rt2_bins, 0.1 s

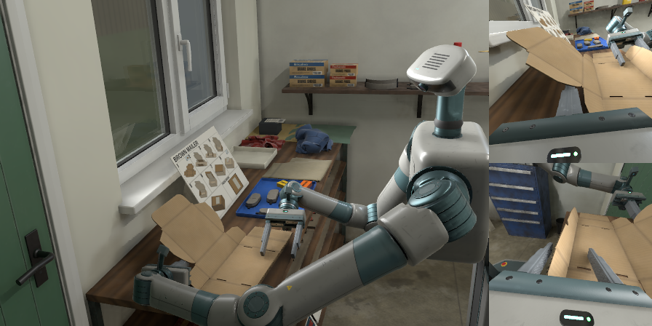R 513 -76 20, -2 91 -40, 100 0 -5, 90. L 762 90 47, 7 -95 -31, -100 -8 0, 0. Base. Camera 164 1218 821, 31 -89 -34, -95 -31 -6

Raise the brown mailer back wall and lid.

0 128 128 128 128 128 128 75 118 128 140 128 128 128 255 128 128 128
